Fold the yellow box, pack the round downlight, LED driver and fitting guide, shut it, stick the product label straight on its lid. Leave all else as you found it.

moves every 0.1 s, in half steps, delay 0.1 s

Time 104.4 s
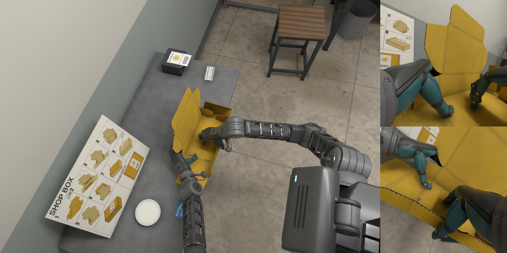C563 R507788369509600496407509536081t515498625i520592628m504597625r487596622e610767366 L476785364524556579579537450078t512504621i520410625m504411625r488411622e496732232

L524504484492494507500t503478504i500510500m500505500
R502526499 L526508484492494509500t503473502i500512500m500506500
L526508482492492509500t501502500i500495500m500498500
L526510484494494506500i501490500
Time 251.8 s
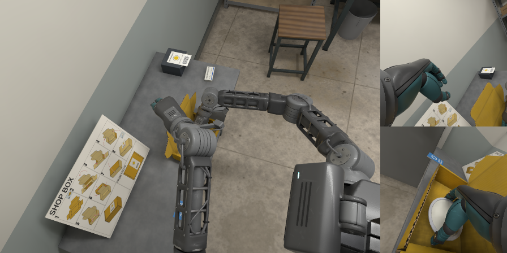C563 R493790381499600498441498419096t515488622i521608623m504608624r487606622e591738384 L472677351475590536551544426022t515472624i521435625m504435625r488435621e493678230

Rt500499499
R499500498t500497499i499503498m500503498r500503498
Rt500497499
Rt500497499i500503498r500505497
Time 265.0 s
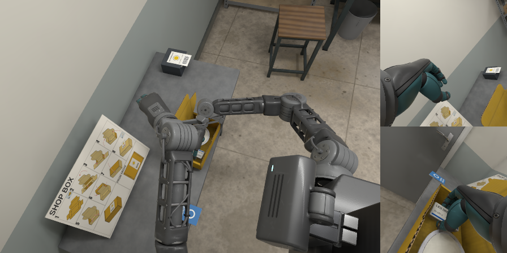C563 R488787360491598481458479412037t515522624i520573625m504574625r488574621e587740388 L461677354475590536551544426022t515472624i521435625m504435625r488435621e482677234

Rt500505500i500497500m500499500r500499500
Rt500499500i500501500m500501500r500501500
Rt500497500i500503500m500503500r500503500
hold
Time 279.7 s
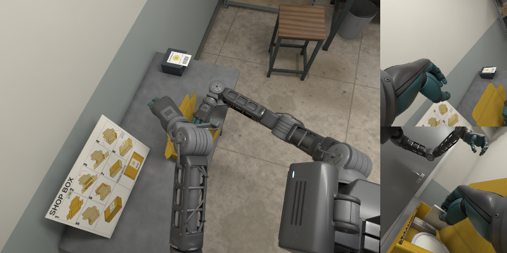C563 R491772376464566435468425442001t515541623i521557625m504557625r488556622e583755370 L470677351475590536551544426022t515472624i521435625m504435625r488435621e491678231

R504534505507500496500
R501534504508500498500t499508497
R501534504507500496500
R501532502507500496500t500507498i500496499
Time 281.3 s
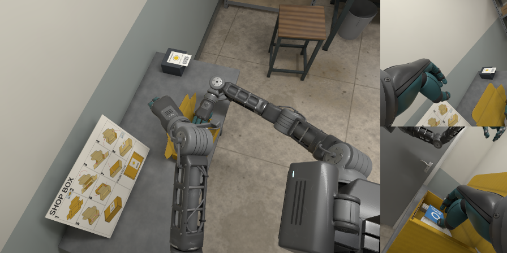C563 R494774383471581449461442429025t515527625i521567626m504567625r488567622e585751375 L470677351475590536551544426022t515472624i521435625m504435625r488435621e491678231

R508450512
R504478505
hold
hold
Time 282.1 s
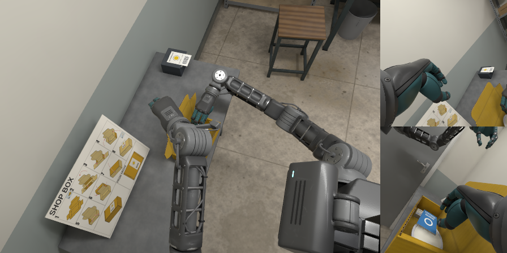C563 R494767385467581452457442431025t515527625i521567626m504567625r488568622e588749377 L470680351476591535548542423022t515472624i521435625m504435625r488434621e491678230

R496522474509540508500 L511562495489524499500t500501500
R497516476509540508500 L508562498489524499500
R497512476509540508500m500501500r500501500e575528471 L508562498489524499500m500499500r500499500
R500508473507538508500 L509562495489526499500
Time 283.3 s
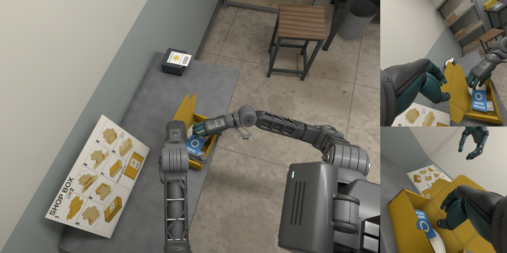C563 R493766372438578505424441475029t514525625i521569626m504569626r488570622e625765361 L477717348492597522503522403026t515474624i521433625m504433625r488432621e486698227

R504446484494540502500 L509562495489524499500t500501500e504528507
R500436492494540500500 L509564495489524499500
R496424499493540496500t500499500r500501500 L510562497490524501500m500499500r500499500
R490414507489538493500 L508560500490524501500
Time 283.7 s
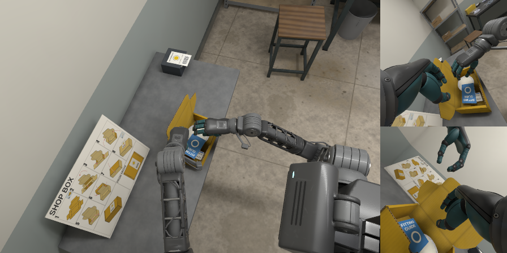C563 R494755370440578518421439498031t515524625i521570626m504570626r488570622e620774345 L479730347496599516487515402027t515474624i521432625m504432625r488432621e487704229

R482406516486536489500 L510562497489524499500i500499500
R471402528483532484500 L510560497489524499500
R461398537479528479500t500499500i500501500m500501500r500501500 L510562497489524499500t500501500
R453402546478522475500 L508562500491526498500e512506519
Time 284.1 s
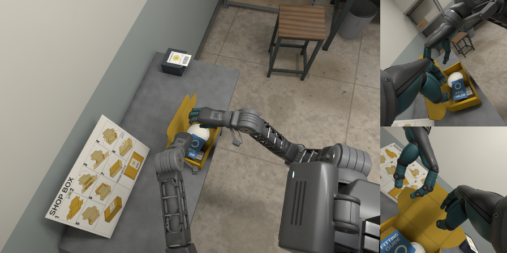C563 R490737373452585523418447523031t515523625i521570626m504570626r488571622e597776344 L481742346498600509470508405028t515474624i521431625m504432625r488431621e489710232

R446408550479518471500 L508566500489524499500m500499500r500499500e511492524
R438416556478512469500 L506568500490524501500e514490527
R438426556481508470500 L501576502490522501500e522504537
R460464539488504481500 L487578506494516500500e527518542
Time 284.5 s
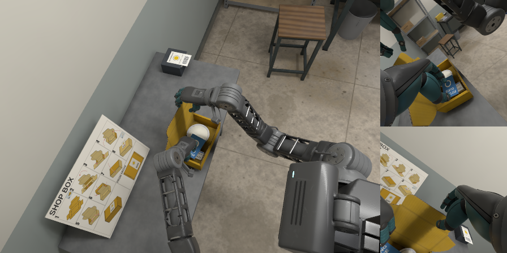C563 R480720384472595514414469540033t515523625i521571626m504571626r488572622e567758357 L483756346500600503454502411029t515475624i521431625m504431625r488430621e492710237

R483506513495502491500 L478574511496510499500
R499524498 L485552505
hold
R498500501 L496500501
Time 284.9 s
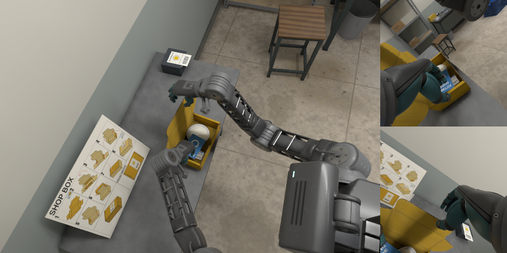C563 R477719387479597510412477542033t515523625i521571626m504571626r488572622e559750360 L480768347500600500449500414029t515475624i521431625m504431625r488430621e498714246

hold
hold
R499524498499500498500t500502500i500498500m500499500r500498500 L502526499i500501500m500501500r500501500
R498546499m500499499r500496500 L500548500t501499500i501500500r500502500
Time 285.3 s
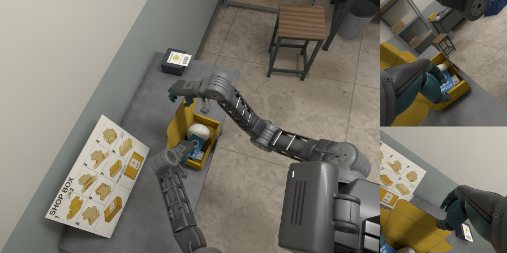C563 R476719387479597510412476542033t515523625i521571626m504571626r488572622e559750360 L479768347500600500449500414029t515475624i521431625m504431625r488430621e498714246

R495560497497500497500t500510498i499495499m500496499 L498564501t501493499i500503500m500502500
R497554497497500497500t500502500i500498500m500499500 L500558500t500499500i500499500m499500500
R498536499499500496500t501509498i500495499m500497500 L500538500t500493498i500504499m500502499
Rt500497500i500501500m500499500 L498516501t500502500i500500501m500501500
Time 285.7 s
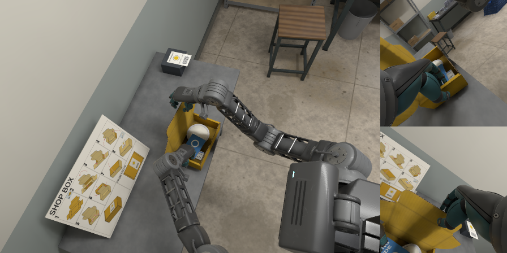C563 R476730386481598509412479542024t515528624i521567625m504568625r488568622e563755358 L479779347500600500449500414025t515472624i521432625m504432625r488432621e501719248

Ri500501500 Li500500501
Rt499496501i500501500r500498500 Lt500504501i500499500r500503500
Rt500507499i500496499m500498499 Lt500494499i500504498m500502499
Rt500502500i500498500m500498500 Lt500498501i500502500m500502500
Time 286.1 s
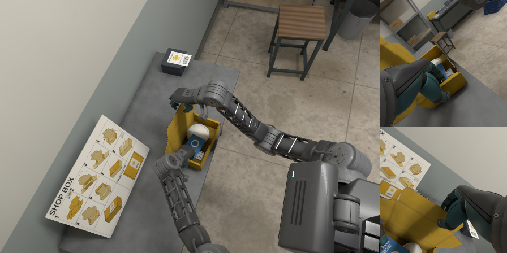C563 R475731386481598509412479542025t515527624i521567625m504567625r488567622e563756358 L479780347500600500449500414025t515473624i521433625m504433625r488433621e501720248

Rt501510498i500495499m500497499 Lt501491498i500507499m500503499
Rt500498501i500500501m500499501 Lt502482494i499512497m500506498
Rt501507498i500497499m500498499 Lt500502500i500499500m500500501
Rt499498501i500499501m500498501r500497500 Lt499507502i500496501r500504500
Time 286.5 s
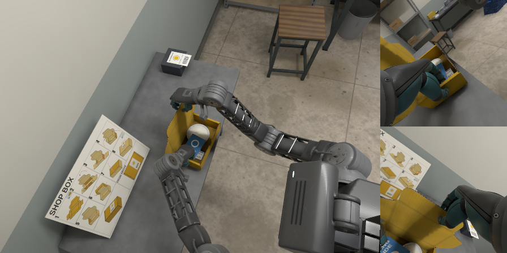C563 R475731386481598509412479542016t515533623i521563625m504564625r488566622e563756358 L479780347500600500449500414008t516462622i521441624m504438624r488435621e501720248

Rt500505499i500497500m500498500 Lt500498500i500503500m500499501r500506500
Rt499496502i500500501 Lt502482494i500511497m500505498r500502500
Rt501508498i500495498m500497499 Lt503472488i499516494m500508496
Rt500497501i500501500m500499500r500497500 Lt499500500i500501500m500501500r500503500
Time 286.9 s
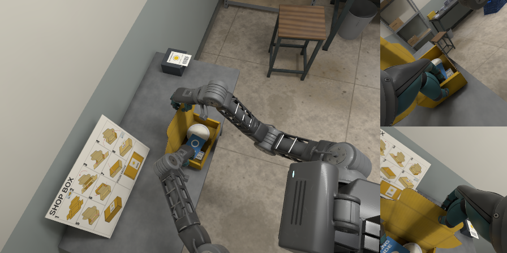C563 R476731386481598509412479542013t515534624i521561625m504562625r488563622e563755358 L479780347500600500449500414007t516462622i521441624m504439624r488439621e501720248

Rt501505498i500497499m500498499 Lt500492497i500507497m500501500
Rt499497501i500500501m500499500 Lt502481492i500514495m500504499
Rt500508498i500497499m500498499 Lt503478490i499515494m500506498
Rt502517494i499492497m500495499 Lt502477490i499515494m500506498r500502500
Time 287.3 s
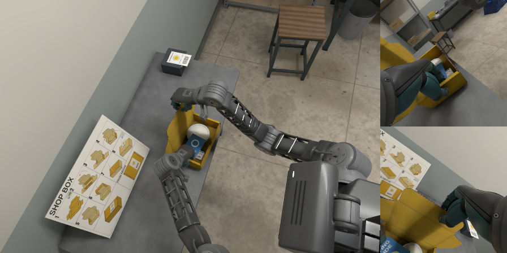C563 R476731386481598509412479542008t515536623i521559625m504560624r488560622e563755358 L479780347500600500449500414005t516461622i521441624m504441624r488442621e501720248

Rt500497501i500502501m500502501 Li499516494
Rt500502499i500497499m500499500r500496500
Rt501512494i500489496m500496498 Li500517494m501506498r500505498
Rt503524489i499484494m500492497r500496500 L500500500t502477489i500517493
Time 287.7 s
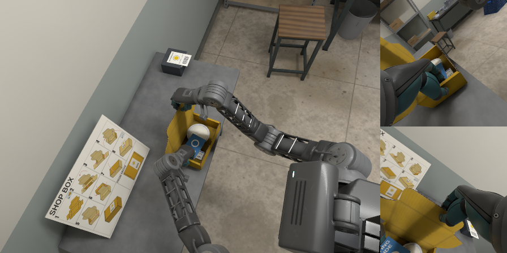C563 R476731386481598509412479542002t516541622i521557624m504559624r488558622e564756358 L479780347500600500449500414004t516460622i520441625m504442624r488443622e501720248

Ri499487495
Rt503520490r500495498
Rt503520490i499485494m500494498r500494497 L500502500
Rt503521490 L500504500
L500508500
R502500499501500502500r501495498
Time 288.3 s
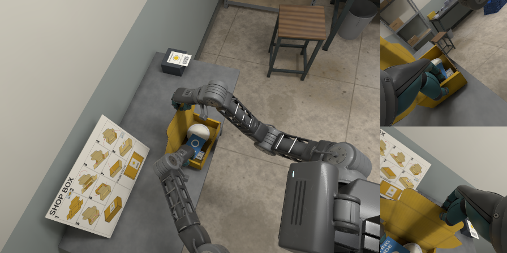C563 R475731386481598509412479542000t515543622i520555624m504556624r487556622e564756358 L479780347500600500449500414004t516461622i522442625m505442624r487444621e501720248

R519502492506500513500 L499510498
R531506486512500526500
R526508488517502535500
R506508498517502537500
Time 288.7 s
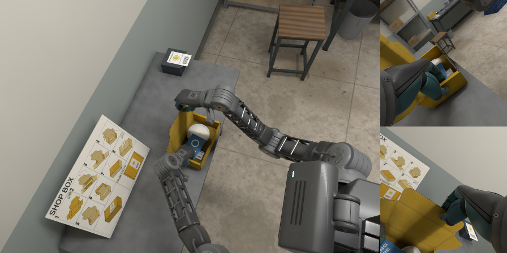C563 R479731385470594514415467540000t515543622i520555624m504556624r488557622e569760356 L479780347500600500449500414004t516461622i522442625m505442624r487444621e501720248

R493512504517500535500
R491516505517500535500
R493522504517500535500t503520490m501493496
R493528504517502535500
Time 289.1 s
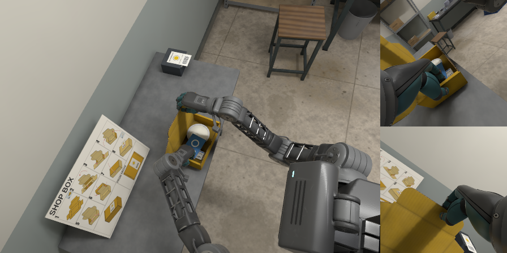C563 R477732385448582524426443535000t515544621i520556625m504557625r487558622e580769350 L479780347500600500449500414004t517461622i522442625m505442624r487444621e501720248

R491536505517502535500
R489544505517502535500t502518492i500482492r501492497 L501508498
R488552508516502533500t503519491i500483493m500492497r501494497
R485556507514502533500
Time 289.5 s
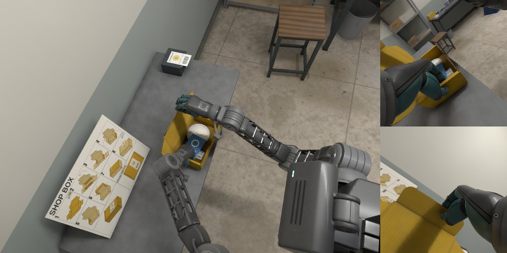C563 R475734387430563534443422526000t516546620i522558625m504558625r488559623e590775342 L479780347500600500449500414004t517461622i522442625m505442624r487444621e501720248

R483560507514500533500
R483564507516500533500
R483564507516500533500r500495498
R485562507515500535500
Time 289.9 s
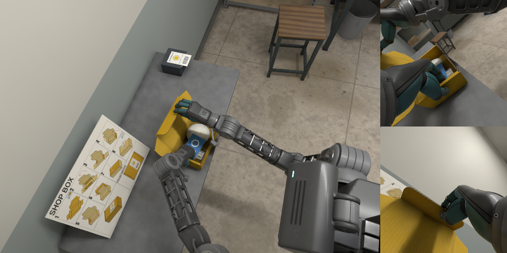C563 R471742388417540539464408516000t516546621i522557625m503558625r488558622e596779334 L479780347500600500449500414004t517461622i522442625m505442624r487444621e501720248

R485560505515500535500
R487554504513500529500t502520489r500497499
R496526499502500508500
R505492496493500483500
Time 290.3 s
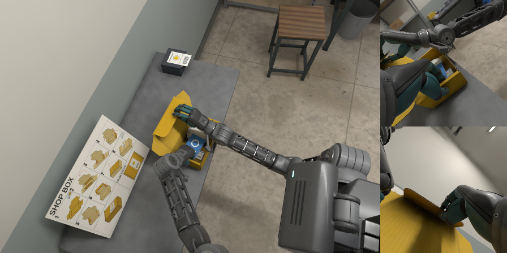C563 R469750390411516542485401507000t516545622i522557625m503558625r487558621e595779331 L479780347500600500449500414004t517461622i522442625m505442624r487444621e501720248

R514472492485500471500
R517468493484500467500
R517466493484500467500t503522489i498485494m501493497e511496522
R519464492484500467500e506492534
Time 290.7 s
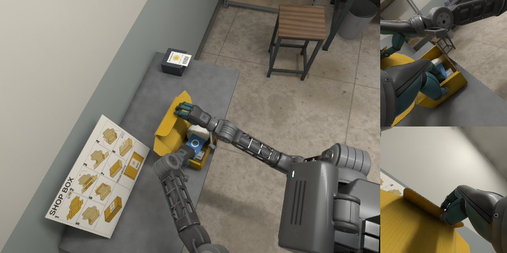C563 R471745388415535540468406515000t516544622i522557625m503557625r487558621e597779332 L479780347500600500449500414004t516461622i522442625m505442624r487444621e501720248

R520460490484502467500e500490540
R522462489484502469500e495488539
R517474493490500480500e494490527
hold
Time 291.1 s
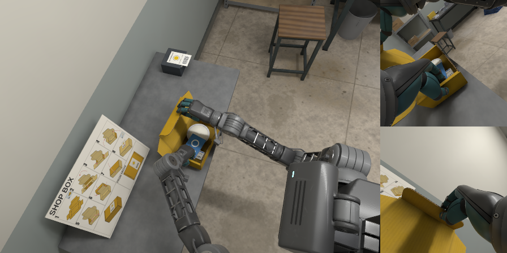C563 R476738386425556536450417524000t516545622i522557625m504557625r487558622e598778339 L479780347500600500449500414004t516461622i522442625m505442624r487444621e501720248

hold
Rt502522488
hold
R502502499t501512495i499492497m500496498r500499500 Lt501477490i498517493m500506497r501503499
Rt501500500i500499500m500499500r500499500
R504502499t500498500i500502500m500502500r500502500 L499506498t500488496i499509497m500503499r500502499
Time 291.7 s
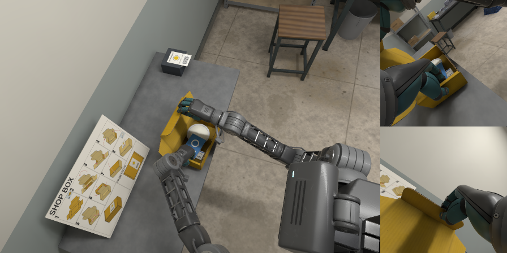C563 R476737386426557535448418524000t516545621i522557625m504558625r487558622e597777340 L479780347500600500449500414004t516461622i521442625m505442624r487444621e501720248

R506502498t500498500i500502500m500503500r500503500 L499504498t501500500i502500500m500500501r499500500
Rm500501500r500502500 Lt501502500i501498500m500498500r500498500
R503500497t500497500i500502500m500503500r500503500 L499504498t500502500i501497500m500497500r500497500
R514492492t500491501i500506500m500504500r500505500 L500502500t500500499i500499500m500499500r500499500
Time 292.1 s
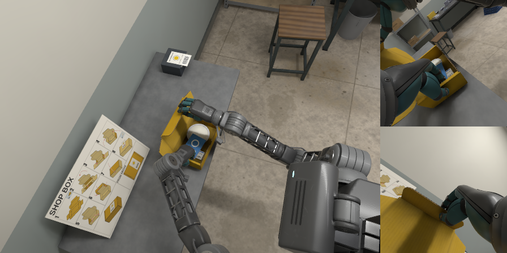C563 R477738386426557535448418525002t516542622i522560625m504560625r487561622e598777340 L479780347500600500449500414007t516463623i521440625m504442625r487443621e501720248

R535482483t499489502i500505500m500504500 L500498500t500502500i501498500m500497500r500497500
R552476486496498499500t499489502i499505500m500504500r500504500 L500486500t499507500i500494500m500494500r500491500
R557478495488496495500 L502468499t499508501i500494500
R548484508483494493500t500495501m500502500r500502500 L500452500t499508501m500495501r500493500
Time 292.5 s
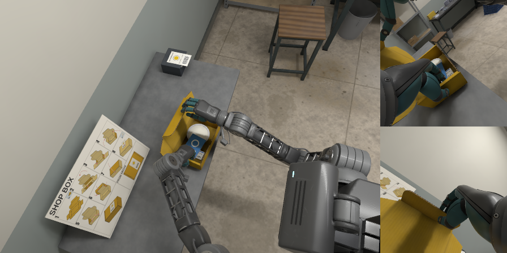C563 R483735383426558534448418525018t515532623i522565625m504565625r487566622e602778340 L479780347500600500449500414013t516466623i522437625m504438624r487439621e501720248

R537490520481492493500i500501500 L498446501t499505501m500497501
R531496526479492494500m500501500 L494448495501492498500e477474478
R528500529477492492500t500499500 L492452486502478491500i499499500r500499500
R525500528477492492500t500499500i500501500m500501500 L487454477502468487500t500501500
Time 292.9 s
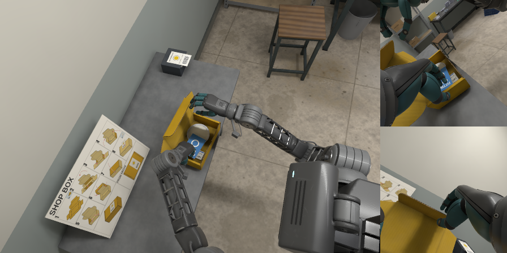C563 R491733386427565523443425532024t515527624i521567625m504567625r487568622e609775347 L479770347500600500450501413026t515473624i522433625m504432625r487432621e498715245

R523502528479490492500 L485454477504464484500
R524502530479490492500t500499500m500501500r500501500 L487454483506464486500
R524502530479492492500t500499500 L485456486506462484500
R523502528477492492500 L484458488504464484500m500499500
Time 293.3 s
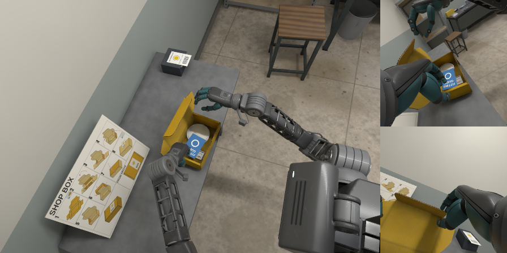C563 R496733391430571508437433539026t515527624i521568625m504568625r487568622e613770355 L476761343509600504472506404027t515474624i521432625m504432625r487431621e490713234

R523502528477492492500 L481458491504464484500e483478463
R524500530479492492500t500499500i500501500m500501500 L482460495504464486500
R524500530479492492500 L480464498504464486500
R524502530479490492500 L481468499506464484500
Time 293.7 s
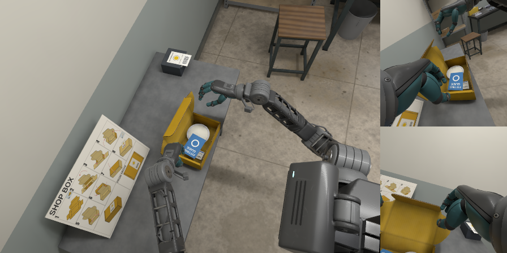C563 R501734396434575493431444545027t515526624i521568625m504568625r487569622e616766361 L473752342517598510498511401028t515474624i521432625m504431625r487431621e486709226

R522504531477490492500 L480470502506464484500
R520504532479492492500t500499500r500501500 L478474503506464486500
R515504529479492492500 L478476504506464486500
R509504531479492492500 L479480506506464486500t500501500e495478489
